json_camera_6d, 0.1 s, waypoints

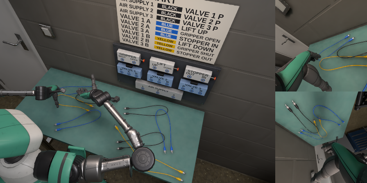R -276 -46 1078, -33 -77 55, -56 63 54, 96, tips 15 -12 123, 21 106 124, 4 106 125, -13 107 122, -28 104 102. L -491 40 1192, 0 60 80, 18 79 -59, 96, tips 15 12 123, 21 -106 124, 4 -106 125, -13 -107 122, -28 -104 102. Base. Camera 1104, -1 -59 -80
{"right": {"position": [-0.276, -0.046, 1.078], "rotation": [0.760, 0.124, 0.638, -0.557, 0.630, 0.541], "gripper": 0.096, "thumb": [0.015, -0.012, 0.123], "index": [0.021, 0.106, 0.124], "middle": [0.004, 0.106, 0.125], "ring": [-0.013, 0.107, 0.122], "little": [-0.028, 0.104, 0.102]}, "left": {"position": [-0.491, 0.040, 1.192], "rotation": [0.984, -0.142, 0.103, 0.175, 0.789, -0.588], "gripper": 0.096, "thumb": [0.015, 0.012, 0.123], "index": [0.021, -0.106, 0.124], "middle": [0.004, -0.106, 0.125], "ring": [-0.013, -0.107, 0.122], "little": [-0.028, -0.104, 0.102]}, "base": [0.000, 0.000, 0.000]}

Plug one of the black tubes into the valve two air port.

{"right": {"position": [-0.276, -0.047, 1.078], "rotation": [0.759, 0.126, 0.638, -0.560, 0.627, 0.542], "gripper": 0.096, "thumb": [0.015, -0.012, 0.123], "index": [0.021, 0.106, 0.124], "middle": [0.004, 0.106, 0.125], "ring": [-0.013, 0.107, 0.122], "little": [-0.028, 0.104, 0.102]}, "left": {"position": [-0.491, 0.040, 1.192], "rotation": [0.986, -0.137, 0.097, 0.168, 0.792, -0.586], "gripper": 0.096, "thumb": [0.015, 0.012, 0.123], "index": [0.021, -0.106, 0.124], "middle": [0.004, -0.106, 0.125], "ring": [-0.013, -0.107, 0.122], "little": [-0.028, -0.104, 0.102]}, "base": [-0.006, -0.022, -0.015]}
